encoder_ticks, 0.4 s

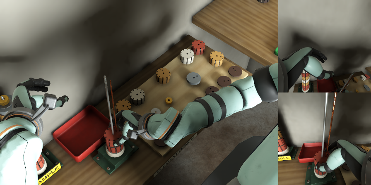R joints 38 15 -63 99 14 -91 150, 454 62 102, 32 55 -77, 86 -50 0, 25, tips 12 13 104, 13 64 105, 5 38 52. L joints 27 45 4 126 91 -85 91, 469 181 380, 8 -81 -57, -100 -9 -1, 40, tips 13 -13 104, 18 -65 105, 4 -66 105. Torso joints 267. Base. Camera 32 378 949, 44 -43 -79, -71 -70 -2
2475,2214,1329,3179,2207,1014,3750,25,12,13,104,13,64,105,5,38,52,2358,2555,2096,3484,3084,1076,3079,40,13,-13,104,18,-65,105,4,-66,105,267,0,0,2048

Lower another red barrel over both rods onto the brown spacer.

2474,2215,1329,3181,2206,1014,3750,27,12,11,104,13,66,105,5,38,52,2358,2554,2096,3484,3084,1077,3079,40,12,-13,104,18,-65,105,4,-66,105,268,0,0,2048
